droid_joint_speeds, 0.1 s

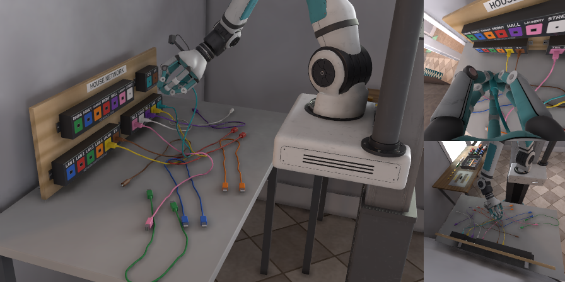R joints 33 21 124 76 51 46, 568 -105 249, 59 52 -62, -47 -40 -79, 6, tips 0 -17 145, 11 -2 145, 5 7 144, -6 6 143, -11 -2 145. Torso joints 731. Base. Camera -9 1155 707, 29 -86 -41, -94 -33 3

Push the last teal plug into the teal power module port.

[0.36, 0.04, -0.02, 0.61, -0.26, -0.09, 0.93, 0.000, 0.000, 0.000, 0.000, 0.000, 0.000, 0.000, 0.000, 0.000, 0.000, 0.000, 0.000, 0.000, 0.000, 0.000, 0.000, 0.000, 0.000, 0.00]
